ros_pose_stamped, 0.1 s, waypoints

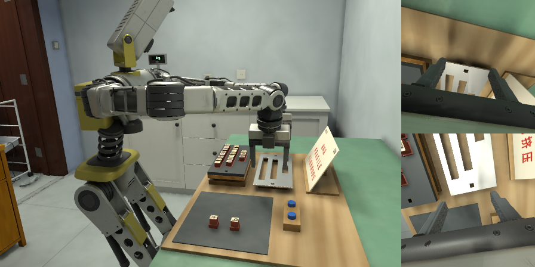R 536 -165 104, 1 20 -98, 100 -8 0, 80. L 572 140 66, -2 -21 -98, 100 -10 0, 80. Base. Camera 505 -1027 448, -19 94 -28, 98 18 -5
right_pose: {position: {x: 0.5360, y: -0.1651, z: 0.1036}, orientation: {x: -0.732, y: -0.674, z: -0.072, w: 0.067}}
right_gripper: {position: 0.0802}
left_pose: {position: {x: 0.5725, y: 0.1395, z: 0.0657}, orientation: {x: 0.736, y: 0.668, z: -0.079, w: 0.071}}
left_gripper: {position: 0.0800}
base: {forward: 0.0000, left: 0.0000, turn_left: 0.000}

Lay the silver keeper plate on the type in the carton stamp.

right_pose: {position: {x: 0.5466, y: -0.1818, z: 0.0722}, orientation: {x: -0.732, y: -0.674, z: -0.072, w: 0.067}}
left_pose: {position: {x: 0.5725, y: 0.1401, z: 0.0664}, orientation: {x: 0.736, y: 0.668, z: -0.079, w: 0.071}}
